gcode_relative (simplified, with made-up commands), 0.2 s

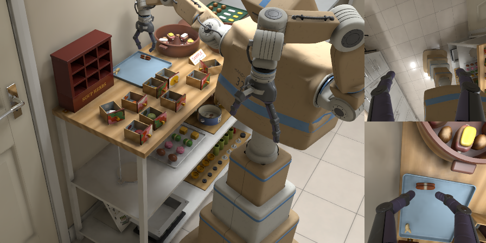R -61 -802 65, 0 0 -100, -38 92 0, 42, tips 0 -30 146, 0 29 146. L 364 187 418, 0 0 -100, 0 -100 0, 126, tips 0 75 146, 0 -74 147. Base. Camera 1153 721 1158, -55 -56 -62, -73 68 4

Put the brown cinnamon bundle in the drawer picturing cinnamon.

T1 G91 G1 X-0.6 Y0.6 Z-11.7 A0.0 B0.0 C0.0 S57.3
T1 M100 (thumb) 0.0 -10.9 0.0
T1 M100 (index) 0.0 11.6 0.1
